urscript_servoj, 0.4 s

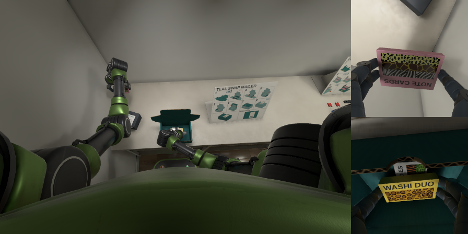R joints -55 -5 81 -39 -100 -25, 363 -25 39, 40 -1 -92, 1 100 -1, 90, tips 0 -54 145, 12 53 146, -12 53 147. L joints 5 28 69 -40 -92 -85, 649 344 199, 14 2 -99, -18 98 0, 100, tips 0 58 146, 12 -59 147, -12 -59 147. Torso joints 797. Base. Camera 92 -2 978, 38 -2 -92, -6 -100 0
servoj([-0.9520, -0.0798, 1.4085, -0.6871, -1.7529, -0.4325]) # right
rq_move(74) # right
set_thumb([0.000, -0.054, 0.145]) # right
set_index([0.012, 0.053, 0.146]) # right
set_middle([-0.012, 0.053, 0.147]) # right
servoj([0.0870, 0.4800, 1.1958, -0.7066, -1.6037, -1.4766]) # left
rq_move(53) # left
set_thumb([0.000, 0.058, 0.146]) # left
set_index([0.012, -0.059, 0.147]) # left
set_middle([-0.012, -0.059, 0.147]) # left
set_torso([0.797])
set_base([0.000, 0.000, 0.0000])

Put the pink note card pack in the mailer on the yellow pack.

servoj([-0.9472, -0.0739, 1.3900, -0.6808, -1.7418, -0.4310]) # right
rq_move(104) # right
set_thumb([0.000, -0.044, 0.146]) # right
set_index([0.012, 0.045, 0.146]) # right
set_middle([-0.012, 0.044, 0.147]) # right
rq_move(82) # left
set_thumb([0.000, 0.049, 0.147]) # left
set_index([0.012, -0.051, 0.148]) # left
set_middle([-0.012, -0.053, 0.148]) # left
set_base([0.000, 0.000, 0.0001])
